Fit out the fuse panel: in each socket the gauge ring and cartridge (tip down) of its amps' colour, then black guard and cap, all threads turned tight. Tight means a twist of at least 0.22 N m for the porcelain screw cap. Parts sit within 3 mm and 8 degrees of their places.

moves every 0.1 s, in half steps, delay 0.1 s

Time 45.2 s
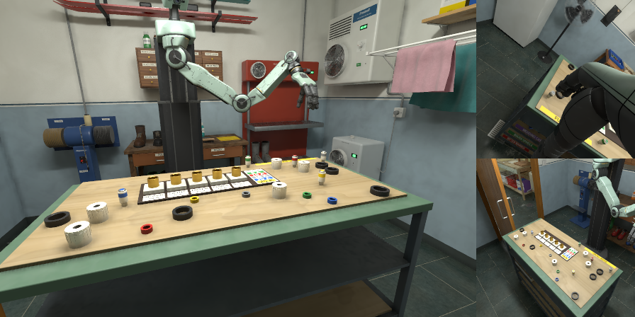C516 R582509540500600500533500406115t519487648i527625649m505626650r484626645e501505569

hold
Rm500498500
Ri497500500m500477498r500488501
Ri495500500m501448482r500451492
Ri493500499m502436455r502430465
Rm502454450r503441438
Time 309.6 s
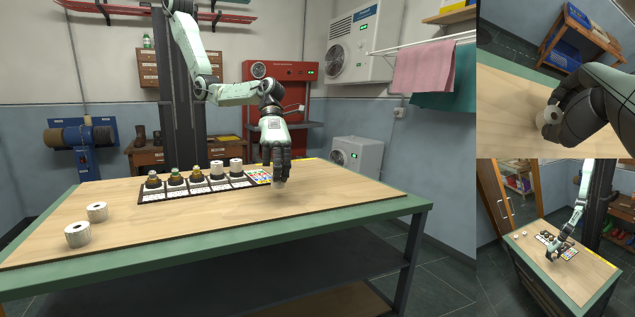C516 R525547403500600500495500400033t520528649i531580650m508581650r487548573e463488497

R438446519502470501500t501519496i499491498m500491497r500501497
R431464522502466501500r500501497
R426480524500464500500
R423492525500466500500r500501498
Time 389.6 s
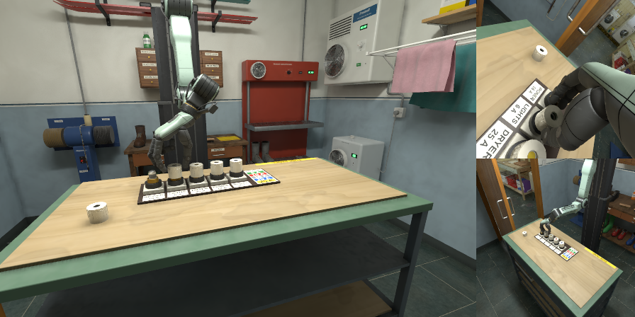C516 R445547417500600500414500450048t519522649i531588650m508589650r487549574e438498514

R502502501498428499500
R500502500499432497500t500501500r500500502
R499500502498436499500
R499498502498440499500
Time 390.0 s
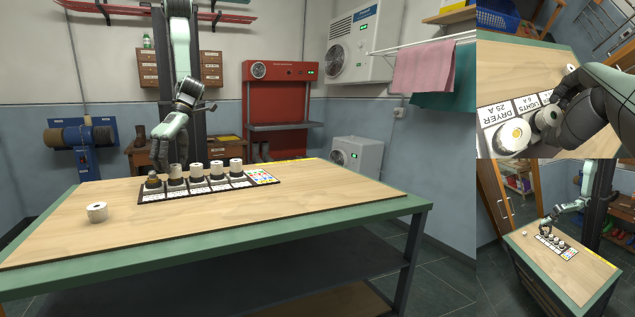C516 R445547417500600501452500412047t519523648i531589650m508589650r487548579e433499526

R500500500498444499500
R500502500500446500500
R500500500500446500500
R500500500499446497500
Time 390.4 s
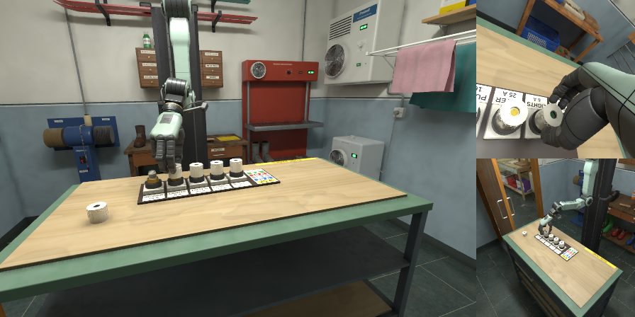C516 R445547417499600500493500400047t519523648i531589650m508589650r487548579e431500532

R500500500499446497500
R498500499500446500500
R498500499500446500500
R500500500500444500500
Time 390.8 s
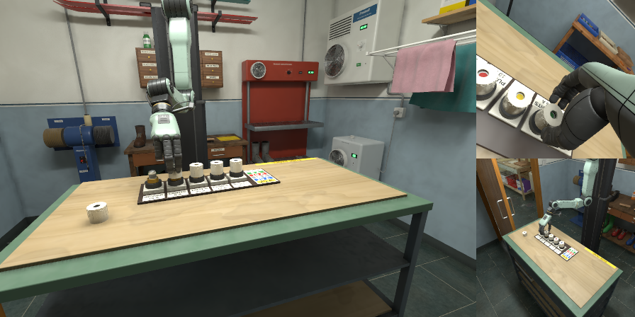C516 R445547417500600500535500406047t519523648i531589650m508589650r487548579e431500530

R500500500500440500500
R500500500502436501500
R500500500503432499500
R498500499501428498500
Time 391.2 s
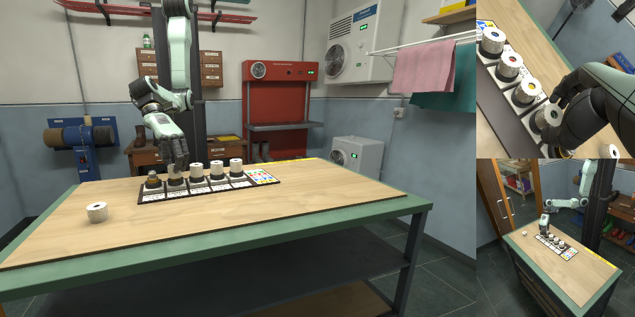C516 R445547417500600500574500432047t519523649i531589650m508589650r487548579e429499521

R498500499500428500500
R500500500502436501500
R500500500502448501500
R500500500502466501500
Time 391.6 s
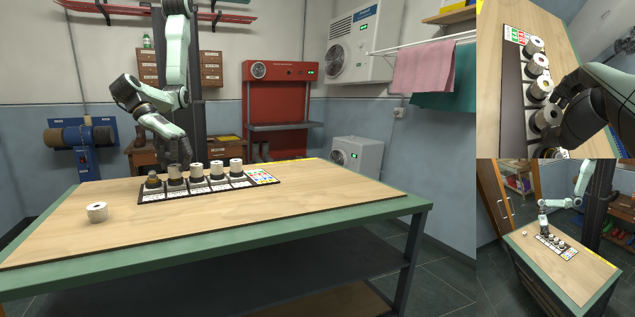C516 R445547417500600499597500477047t519523648i531589650m508589650r487548579e427496506

hold
hold
hold
hold
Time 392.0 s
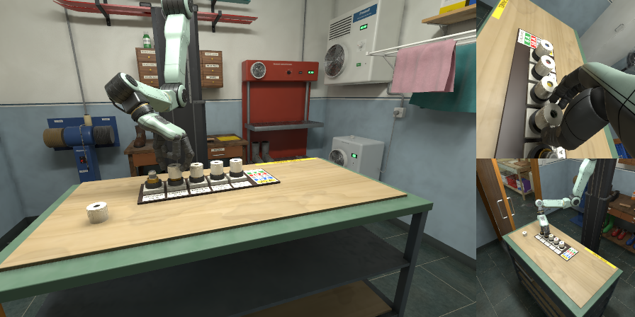C516 R445547417500600500599500487047t519523648i531589650m508589650r487548579e426495501

Rt500503500i500497500m501496499
R500500500500502500500t500505500i500495500m501494499
R500500500500504500500
R499500502500506500500t500504500i500495500m500495500
Rt500503500i500501500m500496500
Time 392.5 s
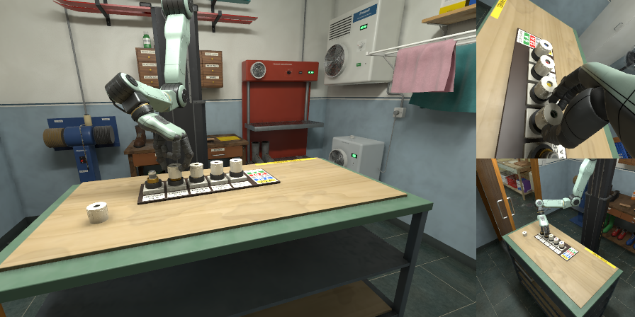C516 R445547417500600500599500486038t520527649i531585650m509584649r487548579e426495501

R500500500500506500500t500504500i500501500m500501500
R500500500500512500500i500497499m499498499
R500500500500522500500t501510498i499493499m499495498r500501497
R500500500500544500500t502515496i499490498m499491497r500500496
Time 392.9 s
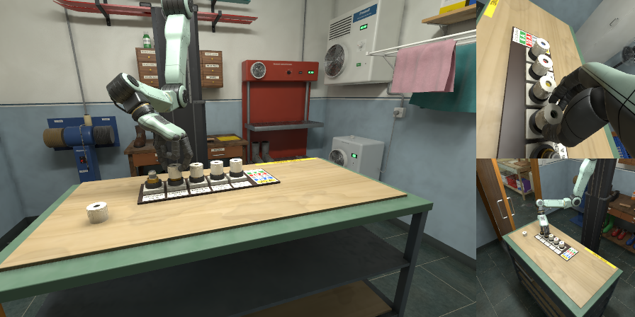C516 R445547417500600500598500480036t519529649i531585650m508584650r487548579e426495503

R500500500500562500500t502515496m500492498
R500500500500568500500t502517496i499490498m500491498r500500497
R500500500499570502500t502518496i499489498r500500497
R500500500497568501500r500500497
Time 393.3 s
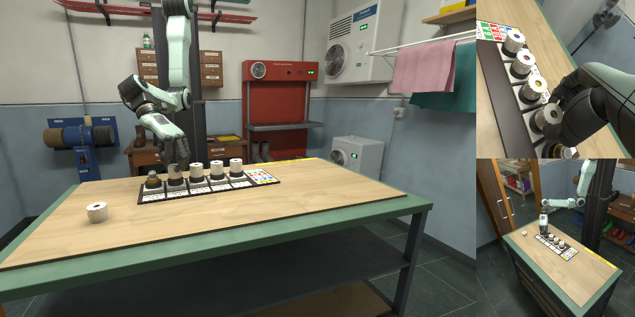C516 R445547417500600501581500441033t519530648i531583650m508582649r487548575e428498515

R500500500497564501500r500501497
R500500500500560500500r500501497
R500500500500558500500
R500500500499556502500i498491498r500501497
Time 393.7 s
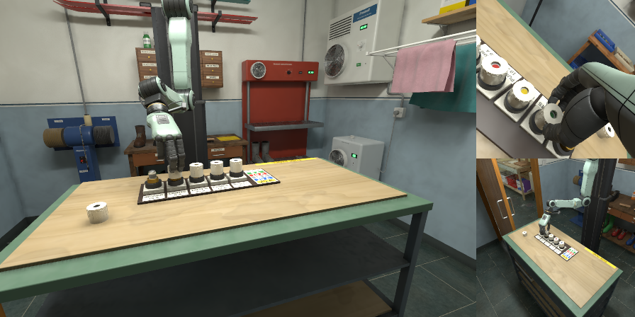C516 R445547417500600501543500410033t519530649i531583650m508581650r487549571e430500527

R500500500499554502500
R500500500500554500500
R500500500500554500500r500502499
R501500498500554500500
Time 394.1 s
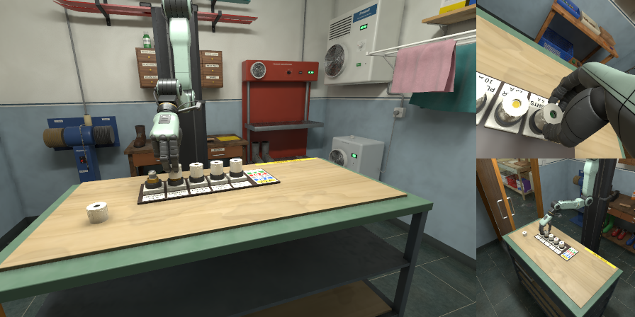C516 R445547417500600500502500400033t519530649i531583650m508581650r487550568e431500532

R501500498500556500500
R501500498500558500500
R501500498500560500500
R499500497500564500500
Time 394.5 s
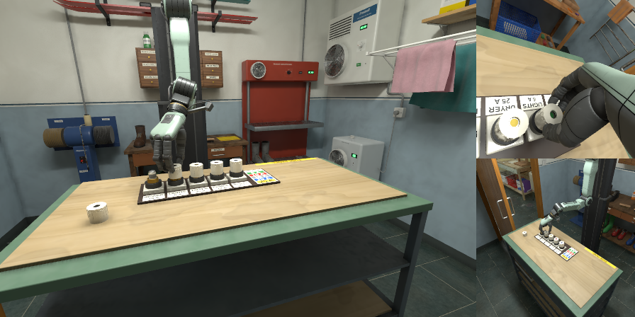C516 R445547418500600500460500408033t519529649i531582650m508581650r487552567e431500530

R499500497502568501500
R499500497502570501500
R499500497502572501500t503520495
R499500497503572499500
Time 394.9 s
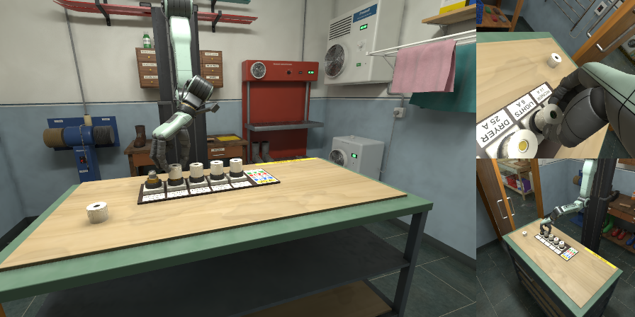C516 R445547418500600499420500440033t518529649i531582650m508580650r487552567e436499519

R499500497503570499500
R499500497503560499500
R499500497503546499500
R498500499502528501500
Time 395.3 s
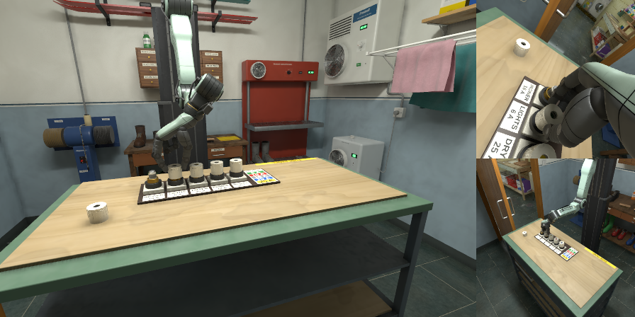C516 R446547418500600499401500487033t518529649i531582650m508581650r487552567e442495506

hold
Rt505520495
hold
Rt504517496i499493498m500494498
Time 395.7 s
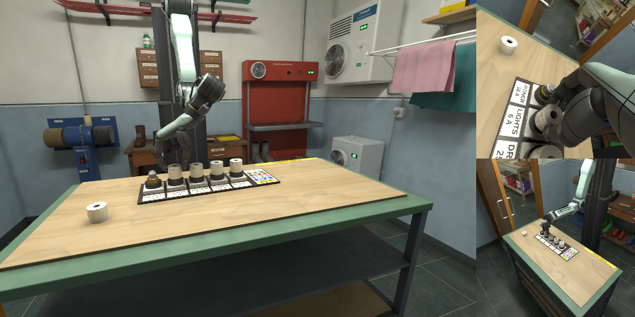C516 R446547418499600499400499499033t518529649i531582650m508581650r487552567e443494502

Rt501507499i500497499m500498499
R498500496501498498500t499500500i500501500m500501500
R498500496501496498500t499500500
R498500499501494498500t500500499i500501500m500501500
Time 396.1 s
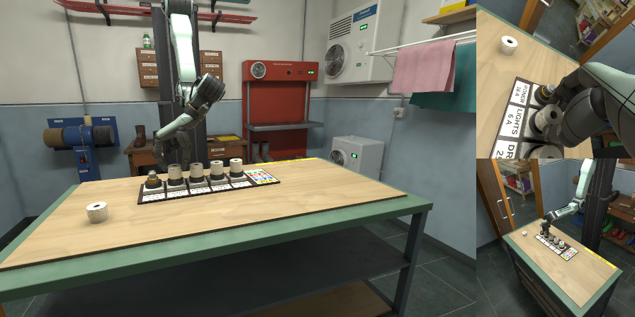C516 R445547417499600499400499498035t518528649i531582650m508581650r487552567e443494502

R500500500501492498500t501500500i500501500m500501500
R500500500500488500500t501499500i500503500m500503500
R499500502502466501500t501495500i500506500m500507500r500499502
R499502502502442501500i500505500r500497507
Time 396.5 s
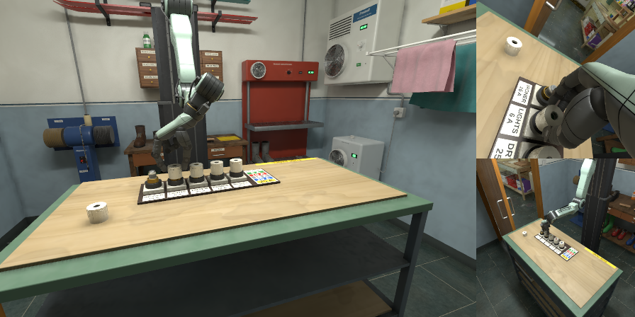C516 R445547417500600499400500492039t518526649i531584650m508583650r487552567e443495504

R499500502500432500500t501498500r500497508
R499500502498428499500r500498508
R500500500499428497500t501501500r500499505
R500502500500430500500r500500504
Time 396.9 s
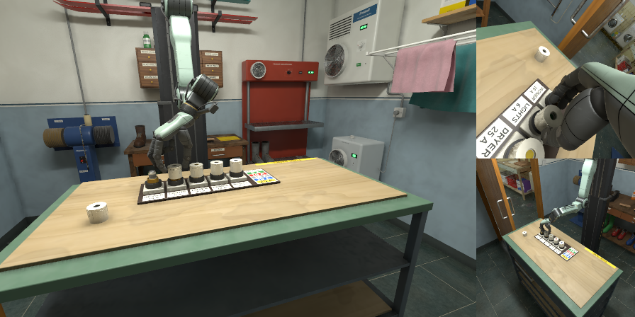C516 R445547417500600500416500446048t519522649i531589650m508589650r487549576e437498517

R500502500498430499500r500500502
R499500502498432499500
R499498502498438499500
R500500500498442499500
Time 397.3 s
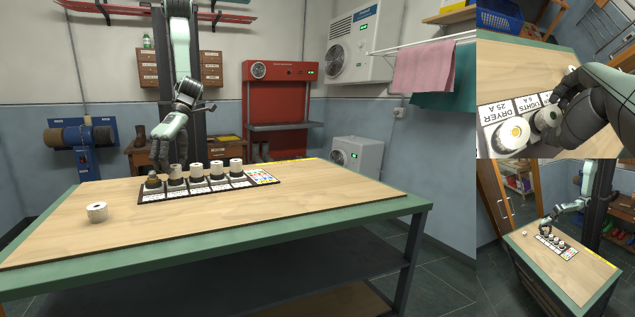C516 R445547417500600500455500411047t519523649i531589650m508589650r487548579e432500528

R500502500498444499500
R500500500500446500500
R500500500501448498500
R500500500499448497500
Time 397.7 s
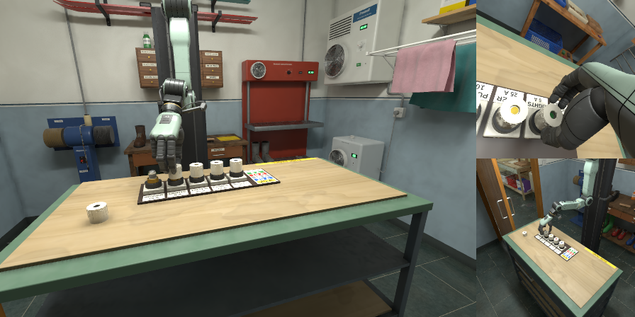C516 R445547417499600500497500400047t519523649i531589650m508589650r487548579e431500532

R500500500500446500500
R500500500500446500500
R498500499500444500500
R498500499500440500500
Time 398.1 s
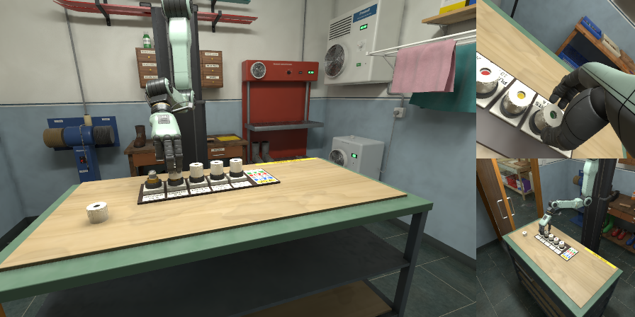C516 R445547417500600500538500407047t519523649i531589650m508589650r487548579e431500529

R500500500501436498500
R500500500503432499500
R498500499502430501500
R498500499500430500500
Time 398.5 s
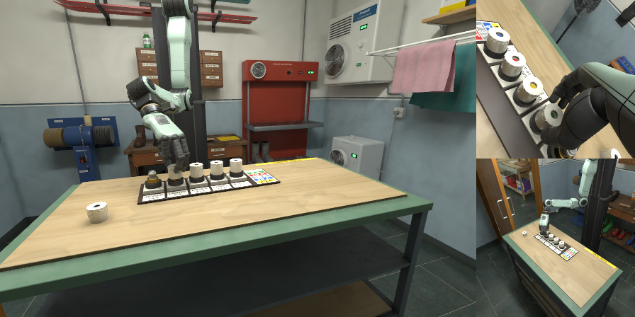C516 R445547417500600500577500436047t519523649i531589650m508589650r487548579e429499518

R500500500500436500500
R500500500502448501500
R500500500502464501500
R500500500502484501500
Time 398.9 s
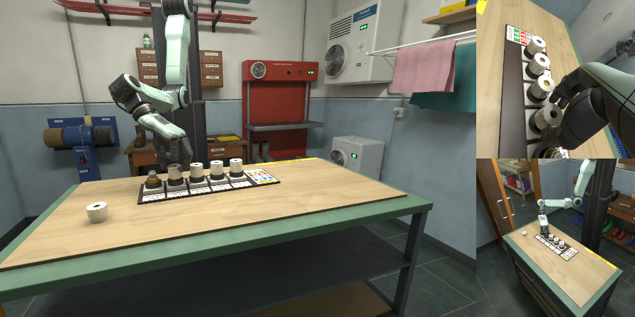C516 R445547417500600499598500479047t519523649i531589650m508589650r487548579e426496504

hold
hold
Rt500503500i500497500m500497500
R500500500500504500500t500505500i500495500m500495500
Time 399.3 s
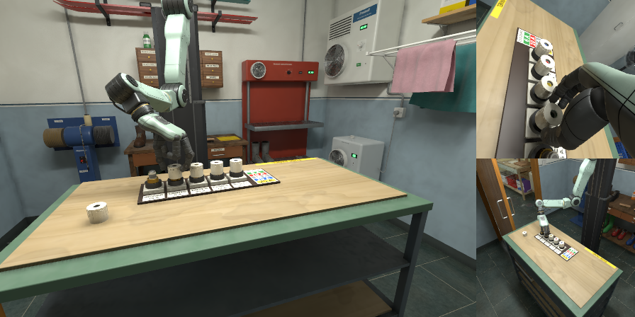C516 R445547417500600500599500486047t519523649i531589650m508589650r487548579e426495501

Rt500505500i500495500
R499500502500504500500t500504500i500495500m500495500
R500500500500506500500t500504500i500499500m500495500
R500500500500506500500t500504500m501500500
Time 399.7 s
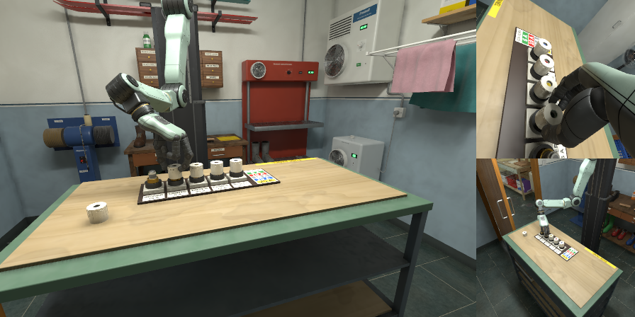C516 R445547417500600500599500483038t519527649i531584650m508584650r487548579e426495502

R499500502500512500500t500504499i500497499m500498499
R500500500500524500500t501510498i499494499m500495498r500500497
R500500500500542500500t502516496i499491498m499491497r500500496
R502500501500560500500
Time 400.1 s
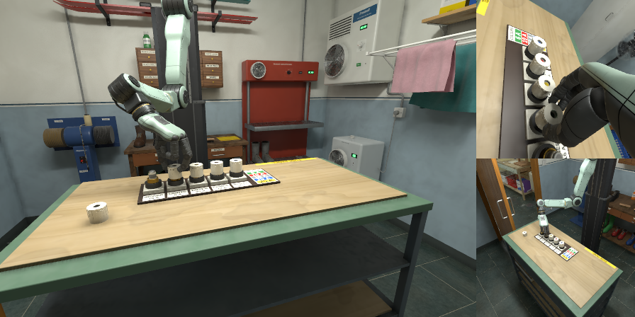C516 R445547417500600500596500473035t519529649i531583650m508584650r487548579e427496505

R502500501500568500500t502517496i499490498m500491497r500500497
R502500501498570499500t503518496r500500497
R500500500497568501500r500500497
R500500500499564502500r500501497
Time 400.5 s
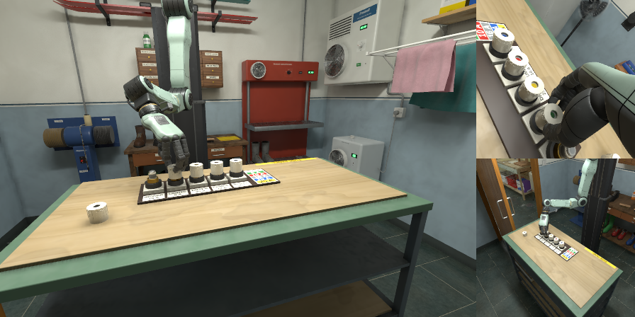C516 R445547417500600501571500430033t518530648i531582650m508582649r487549574e429499520

R502500501500560500500r500501497
R502500501498558499500
R501500498499556502500r500501497
R503500499499554502500
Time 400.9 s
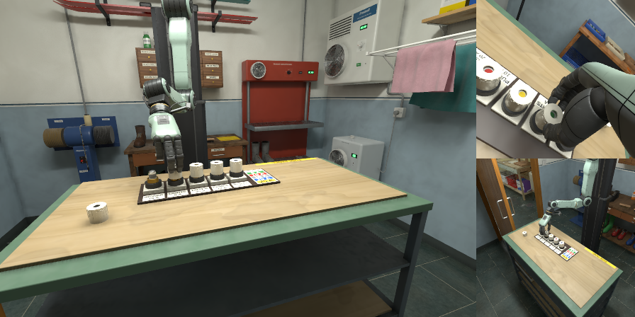C516 R445547417501600500532500405033t519530649i532582650m508582649r487550570e431500530

R503500499500554500500
R501500498500554500500t504519495i498491498r500502499
R501500498500554500500
R501500498499554502500
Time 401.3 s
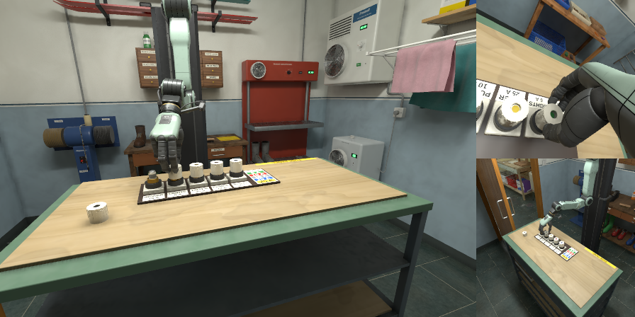C516 R445547417500600500490500400033t519529649i531582650m508582649r487551568e431500532

R501500498499556502500
R501500498500560500500
R501500498503564499500
R501500498502568501500
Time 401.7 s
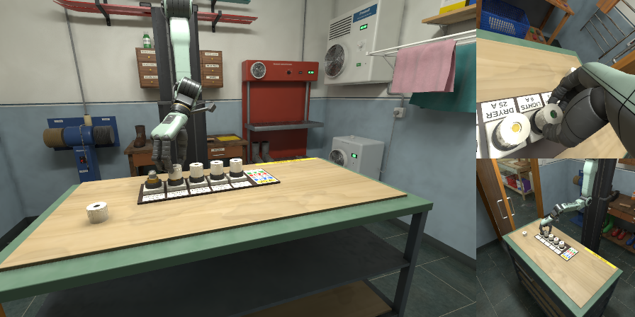C516 R445547418500600499449499414033t519529648i531582650m508582649r487552568e432500528

R501500498502570501500
R501500498502570501500
R501500498502572501500
R501500498503570499500
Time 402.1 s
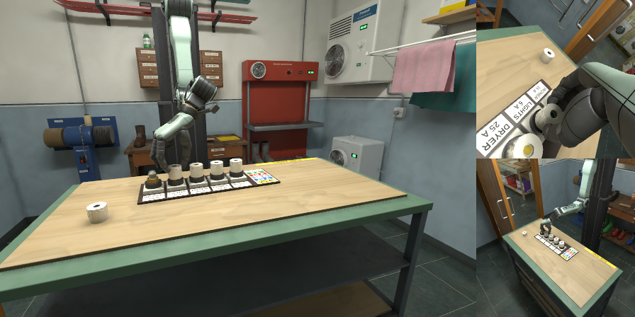C516 R446547418500600499413500451033t519529648i531582650m508582649r487552568e437498516

R501500498503560499500
R501498498503546499500
R501498498503528499500
hold
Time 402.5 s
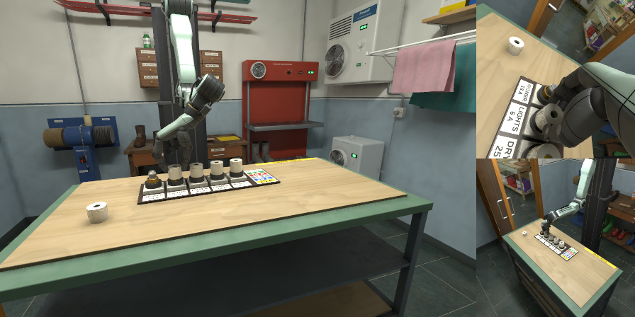C516 R446547418500600499400500494033t519530648i531582650m508582649r487552568e443495504

hold
R500500500503498499500t504516496i499492498m500493498
R500500500503496499500t502507499i499497499m500497499
Rt499500500i500501500m500501500
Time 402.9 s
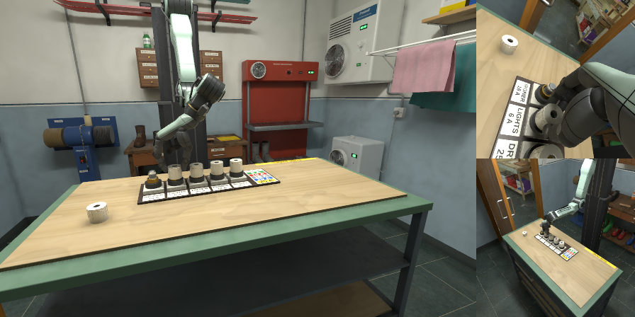C516 R446547418500600500400500498033t519530648i531582650m508582649r487552568e443494502

R500500500500496500500t499499500
R500500500500492500500m500501500
R500500500500484500500t500499500i500501500
R500500500500462500500t500498500i500502500m500502500
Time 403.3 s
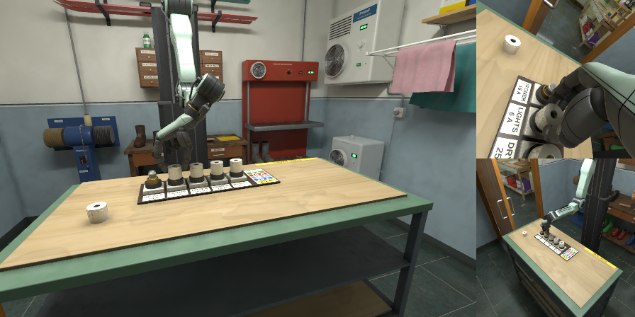C516 R446547418500600500400500494037t518527649i531584650m508584650r487552568e443494503

R500500500500440500500t501495500i500506500m500505500r500499502
R499500502500432500500i500505500m500506500r500497507
R499500502500430500500t501498500m500503500r500497508
R501500503498430499500r500498508
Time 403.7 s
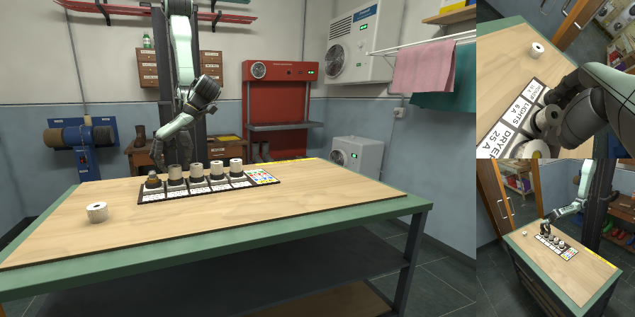C516 R446547417500600501410500456046t519523649i531589650m508588650r487551570e439498513

R500500500498430499500r500499505
R500500500498432499500r500500503
R499500502498436499500r500500502
R499500502498440499500
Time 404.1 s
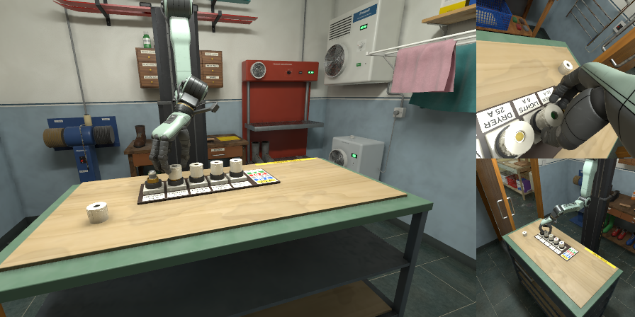C516 R446547417500600501445500417047t519523649i531589650m508589650r487548579e433499526

R500502500498442499500
R500502500500444500500
R500500500500446500500
R500500500499448497500
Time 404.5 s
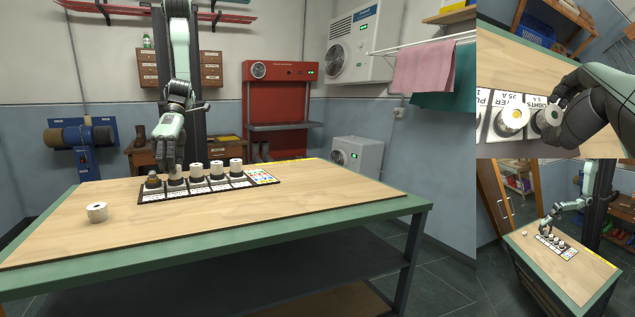C516 R446547417499600500487500401047t519523649i531589650m508589650r487548580e431500532

R500500500499446497500
R497500501500446500500
R497500501500446500500
R500500500500444500500
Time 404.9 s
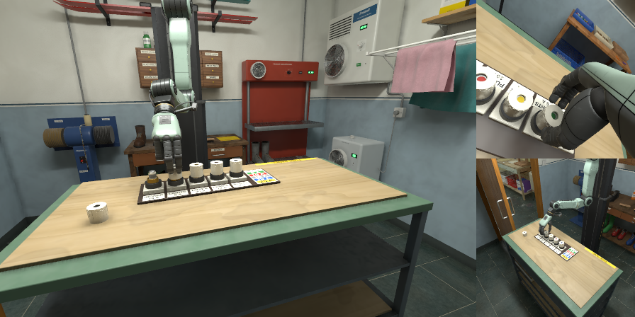C516 R446547418500600500528500404047t519523649i531589650m508589650r487548580e431500531

R500500500500440500500
R501500498500436500500
R500500500502432501500
R498500499502430501500
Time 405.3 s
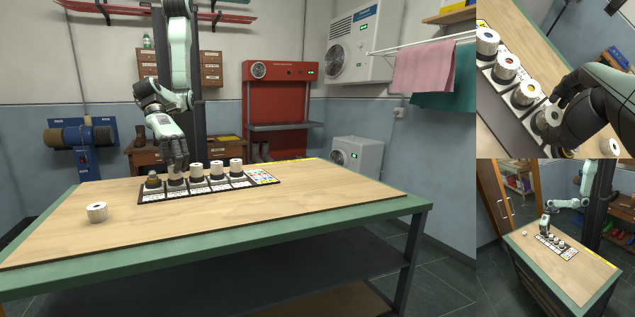C516 R446547418500600499568499427047t519523649i531589650m508589650r487548580e430499522

R498500499503430499500
R500500500503442499500
R500500500502454501500
R500500500502472501500
